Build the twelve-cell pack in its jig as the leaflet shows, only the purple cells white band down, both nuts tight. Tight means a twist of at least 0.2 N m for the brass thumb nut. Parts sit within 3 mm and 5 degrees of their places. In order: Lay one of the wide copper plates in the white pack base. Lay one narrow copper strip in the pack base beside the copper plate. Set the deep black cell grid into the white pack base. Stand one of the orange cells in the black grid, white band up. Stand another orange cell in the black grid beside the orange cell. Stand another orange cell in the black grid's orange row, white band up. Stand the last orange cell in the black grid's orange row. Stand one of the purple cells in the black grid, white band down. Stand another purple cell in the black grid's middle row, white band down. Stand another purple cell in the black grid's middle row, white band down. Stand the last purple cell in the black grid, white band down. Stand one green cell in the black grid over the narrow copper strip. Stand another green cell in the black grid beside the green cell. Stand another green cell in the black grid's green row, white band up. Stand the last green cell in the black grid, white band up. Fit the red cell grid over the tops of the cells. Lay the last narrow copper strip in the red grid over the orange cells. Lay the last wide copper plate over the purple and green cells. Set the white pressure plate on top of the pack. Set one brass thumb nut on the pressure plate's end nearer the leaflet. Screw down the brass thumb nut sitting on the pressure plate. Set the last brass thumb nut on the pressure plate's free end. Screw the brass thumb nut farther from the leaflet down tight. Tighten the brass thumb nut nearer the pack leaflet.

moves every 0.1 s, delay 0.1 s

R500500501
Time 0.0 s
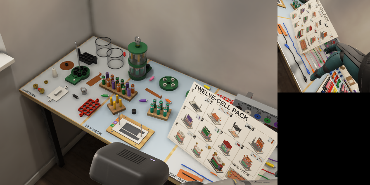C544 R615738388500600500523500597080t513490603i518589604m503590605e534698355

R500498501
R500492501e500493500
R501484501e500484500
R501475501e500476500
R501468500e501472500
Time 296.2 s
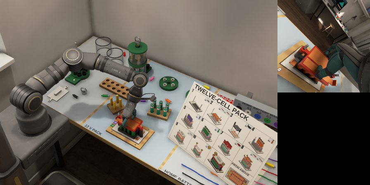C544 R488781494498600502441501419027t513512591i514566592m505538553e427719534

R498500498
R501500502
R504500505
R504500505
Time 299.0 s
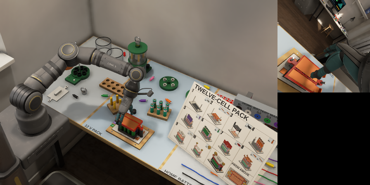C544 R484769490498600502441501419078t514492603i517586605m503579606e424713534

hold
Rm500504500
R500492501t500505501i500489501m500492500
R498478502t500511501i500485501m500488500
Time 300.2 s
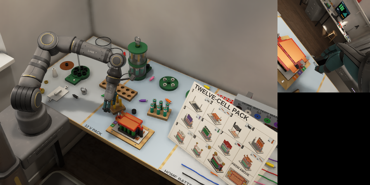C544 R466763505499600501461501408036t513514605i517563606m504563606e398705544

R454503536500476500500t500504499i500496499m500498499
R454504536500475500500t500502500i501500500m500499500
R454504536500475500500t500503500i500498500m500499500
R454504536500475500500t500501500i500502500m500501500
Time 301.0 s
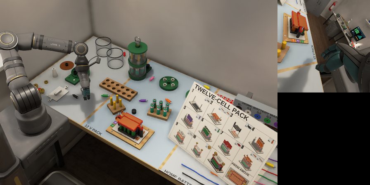C544 R435766529499600500518500402032t513517604i518561605m504562605e352701535

R455503536500476500500
R455503536500476500500
R455503536500475501500
R454504536500475501500
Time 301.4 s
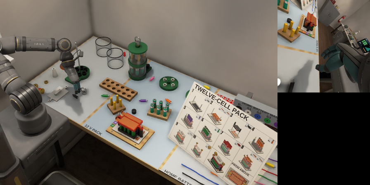C544 R422766539500600500540500408032t513517604i518561605m504562605e342702527

R454504537500475500500
R454504537500475500500
R455508537500476500500
R455514536501476500500
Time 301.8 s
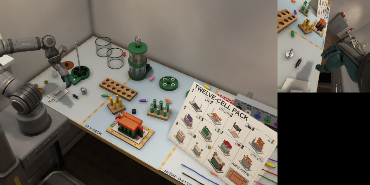C544 R407768550500600499563499423032t513517604i518561605m504562605e333702517

R460526531501479500500e487514488
R470539524501484501500e489519497
R482546515
R492545507500496501500
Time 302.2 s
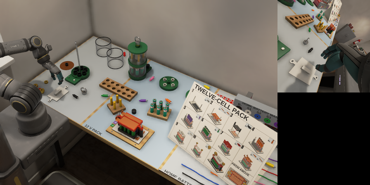C544 R394774561501600500580499440032t513517604i518561605m504562605e329706512

R498535503
R500521500
hold
hold
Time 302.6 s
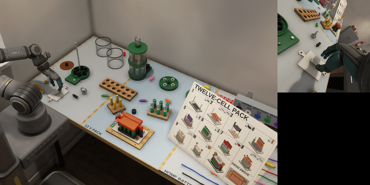C544 R392787563500600499582500442032t513517604i518561605m504562605e328711515

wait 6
R501500500
hold
R502500501
hold
hold
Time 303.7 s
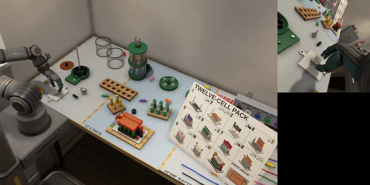C544 R392788563500600500582500442032t513517604i518561605m504562605e328711515

hold
hold
R501509499500499500500
R502517498500498500500
R502523498
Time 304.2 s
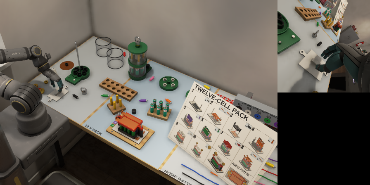C544 R392789563500600500582500443032t513517604i518561605m504562605e328712516

R502522499
R501515499
hold
hold
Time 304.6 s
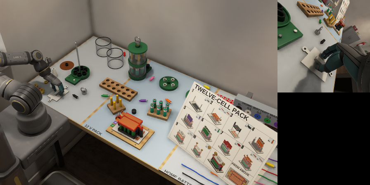C544 R392795562500600500583500444032t513517604i518561605m504562605e328714517

hold
R501500500
hold
Rt500505500i500495500m500495500
hold
Ri500495500m500495500
Rt500504500i500495500m500495500
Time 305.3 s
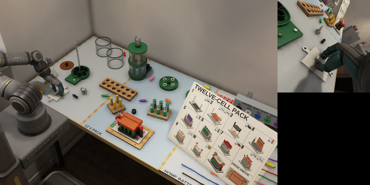C544 R392795562500600500583500444026t513520604i518558605m504559605e328715517

Rt500504500i500495500m500495500
Ri500495500m500495500
Rt500504500i500495500m500495500
Rt500504500i500495500m500495500
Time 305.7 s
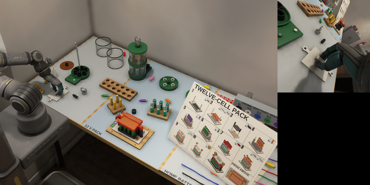C544 R392795562500600500583500444016t513524604i518553605m504553605e328715517

Rt500504500i500494500m500495500
Rt500499500i500494500m500495500
Rt500504499i500497499m500499499
Rt500510497i499496497m500499498
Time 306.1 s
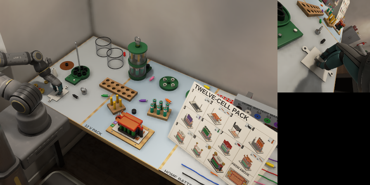C544 R392795562500600500583500444011t513525605i518549606m504549606e328714517

Rt501516495i499495497m500498498
Ri499494497
Rt501512496i500492497m500496498
hold
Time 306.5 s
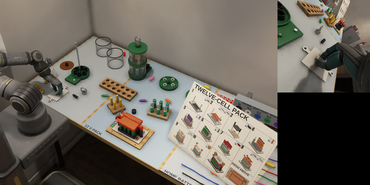C544 R392795562500600500583500444009t513527604i517549605m503549605e328715517

hold
R501482500
R502464500501499500500
R508446500501496500500
